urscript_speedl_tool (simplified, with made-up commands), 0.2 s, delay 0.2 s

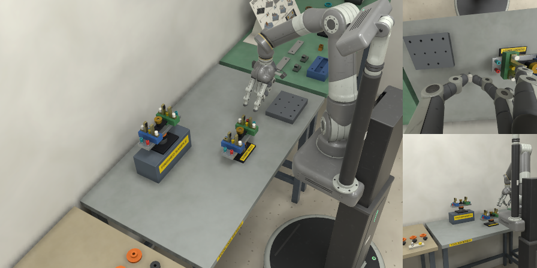R 200 1299 1595, -1 100 0, -65 -1 -76, 7, tips 0 -16 175, 30 105 172, 0 14 178, -30 96 176. Base. Camera 1494, -4 69 72, 100 6 0

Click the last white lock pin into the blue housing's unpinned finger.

speedl(in_tool([-0.030, 0.288, -0.046, -0.03, 0.00, -0.15]), a=5)
rq_move(255)
set_thumb([0.000, 0.000, 0.000])
set_index([0.000, 0.000, 0.000])
set_middle([0.000, 0.000, 0.000])
set_ring([0.000, 0.000, 0.000])
set_base([0.000, 0.000, 0.00])
